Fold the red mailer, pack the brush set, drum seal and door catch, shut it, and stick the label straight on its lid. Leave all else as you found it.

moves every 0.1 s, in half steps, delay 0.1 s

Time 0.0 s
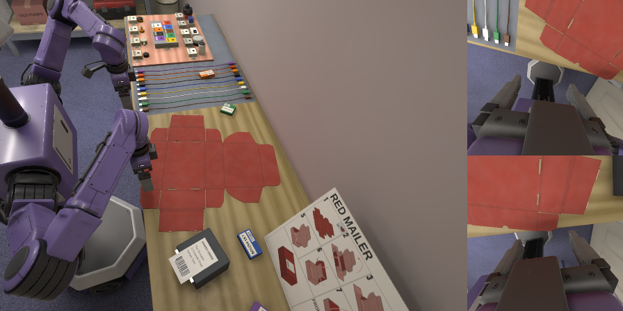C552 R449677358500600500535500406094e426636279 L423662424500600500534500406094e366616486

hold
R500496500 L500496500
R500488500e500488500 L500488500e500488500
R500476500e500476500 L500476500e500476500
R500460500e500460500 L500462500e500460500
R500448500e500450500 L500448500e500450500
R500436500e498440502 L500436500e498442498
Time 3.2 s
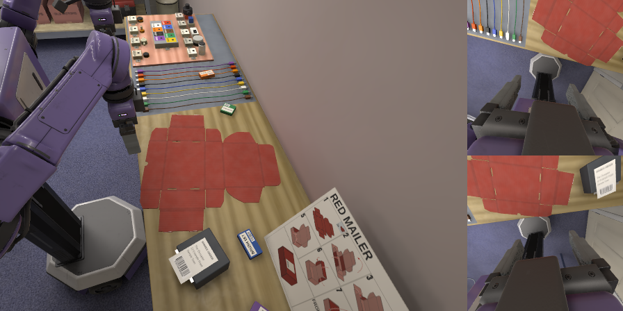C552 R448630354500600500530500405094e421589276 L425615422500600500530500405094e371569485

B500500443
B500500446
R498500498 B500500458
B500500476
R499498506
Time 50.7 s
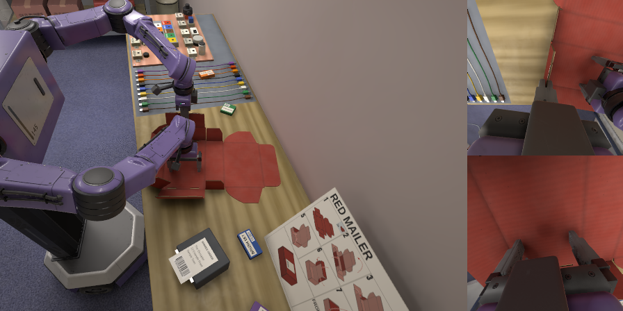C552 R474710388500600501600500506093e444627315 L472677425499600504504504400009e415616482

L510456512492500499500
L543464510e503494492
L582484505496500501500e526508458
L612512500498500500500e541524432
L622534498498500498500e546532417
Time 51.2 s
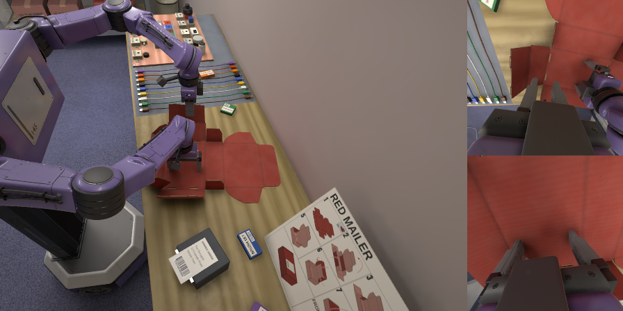C552 R474710388500600500600500506093e444627315 L482671426500600500504500400030e417615478

L622548500499500496500e543540408
L618560501501500494500
L597576502501500494500
L571586501
L542572502
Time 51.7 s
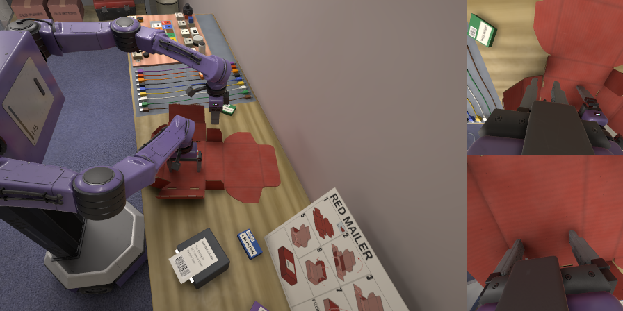C552 R474710388500600500600500506093e444627315 L503683426502600500505500400030e425623459

hold
hold
hold
hold
hold
hold
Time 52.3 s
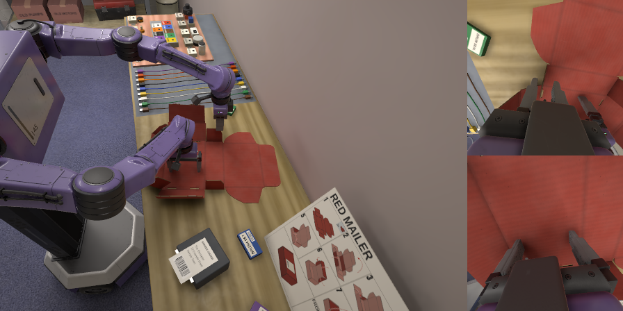C552 R474710388500600500600500506093e444627315 L505688426503600500505500400030e426626455

L504524501
L506544501
L504562501
L506564501
L504548501
hold
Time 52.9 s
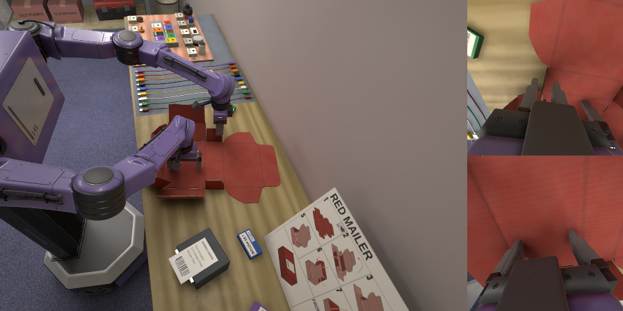C552 R474710388500600500600500506093e444627315 L505696426503600500505500400030e426630453

hold
L504504501500500500470
hold
hold
hold
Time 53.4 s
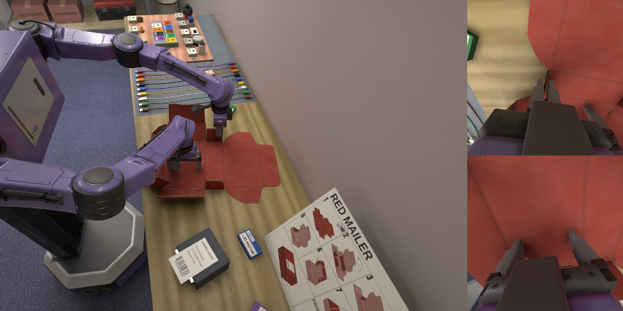C552 R474710388500600500600500506093e444627315 L505698426503600500504500400002e426630453

hold
hold
L502500502502500490500e493502539
L498496500504500478500
L490490500504500466500
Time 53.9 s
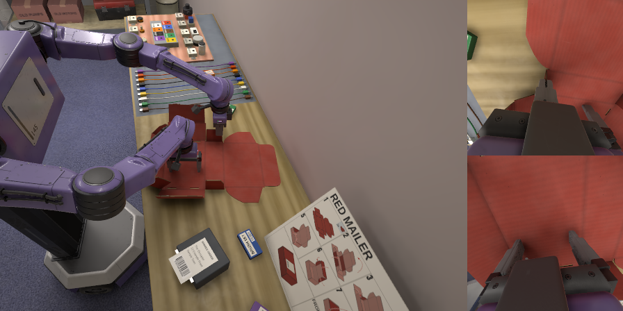C552 R474710388500600500600500506093e444627315 L505698426507600500505500400002e425630457

L482484501502500458500
L467482500502500458500
L453482500501502464500
L440484497500502476500e459480580
L428490495e466486561
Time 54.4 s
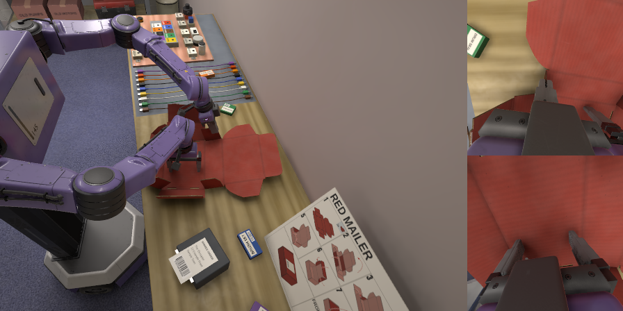C552 R474710388500600500600500507093e444627315 L499694426536593502505500400003e418625478

L422498494498502498500e468488551
L420508493e472496542
L420520493
L422532494501504506500
L428544495
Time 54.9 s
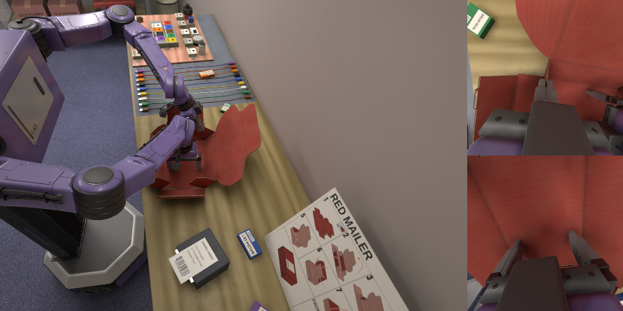C552 R474710388500600500600500507093e444627315 L484694425540592502505499400003e412624488

L436550494
L454542496
hold
hold
hold
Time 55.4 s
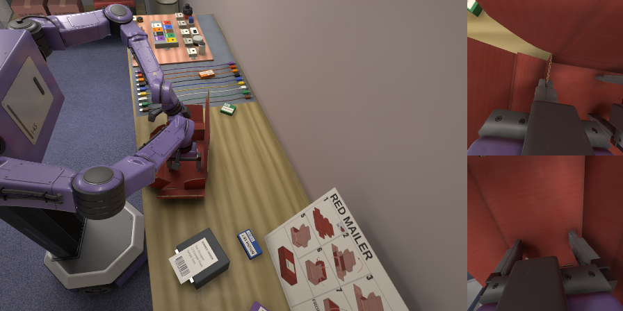C552 R474710388500600500600500507093e444627315 L476699425540592502505500400002e410625490

hold
R502478490 L500508500
R497436481500502500479e500462469 L502508500
R488400465501502494500e494436446 L504508503
R472386452501500486500e486428424
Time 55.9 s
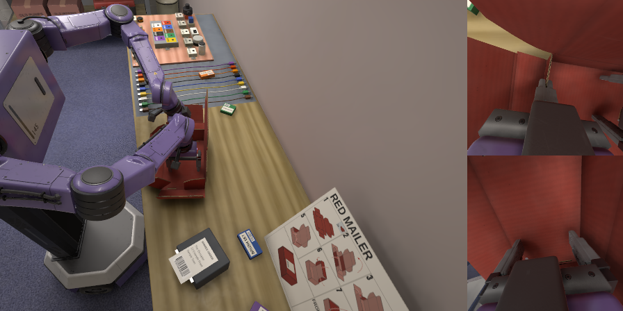C552 R474702386501600500600499507072e444623311 L476699425538592501504500400002e409625490

R454400432500500476500e473430402
R442414418502502470500e462438389
R434426408502502466500
R434434408502502466500
R449468434500500476500
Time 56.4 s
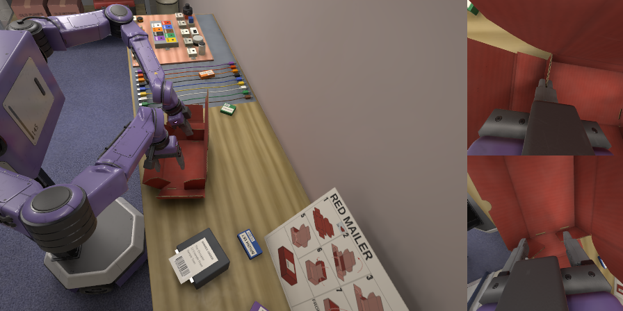C552 R463684370522598502597478506072e436610289 L476699425538592501504500400002e409625490

R472508462
R490532486499500496500
R500538498
R506528501
R514518501500500502500e504514501
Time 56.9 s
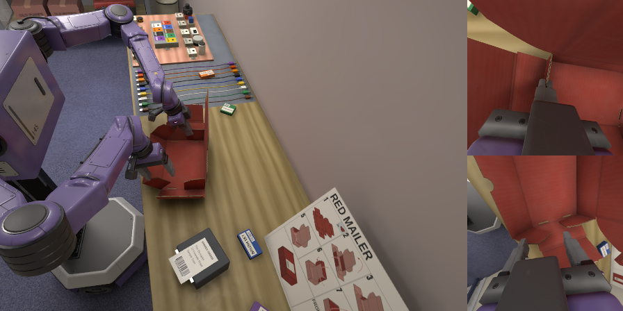C552 R459687366527596502596473506072e434610285 L476699425538592501504500400002e410625490

R524510500499500508500e505514505
R536510501500500512500
R548514503499500516500
R557518502499500518500
R560524503498500520500
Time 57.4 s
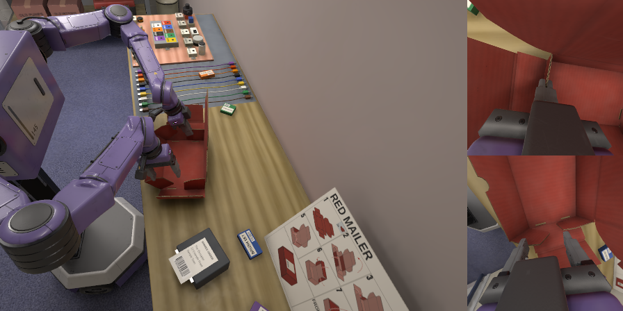C552 R465688366519598501598481507072e435612287 L476699425538592501504500400002e410625490

R562532503498500520500
R558538503500500522500
R550542503500500524500
R535538500501500518500
R520532500500500512500e509526516
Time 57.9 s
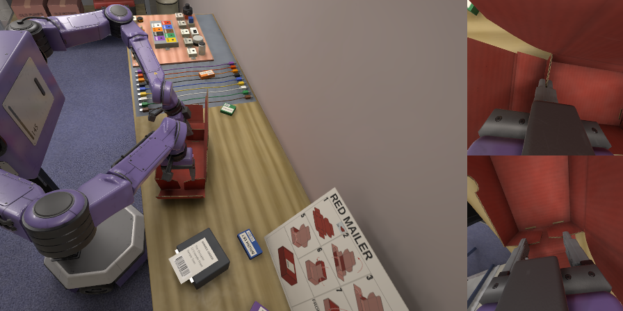C552 R476692367502600500600498507071e439615294 L476699425538592501504500400002e409625490

R508524499
R504520499500500500496 L502508500500500502518
R502522498 L504504501
R500520498 L506490501
L504454501
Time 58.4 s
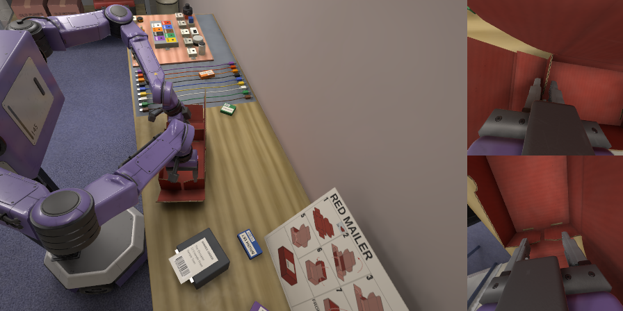C552 R477693367501600500600499507066e439617295 L476699425538593501504500400020e410625490

L501418504e490466512
L496400522494498501500e467460535
L488404545486498501500e443474557
L481422572476496500500
L475436591467496500493
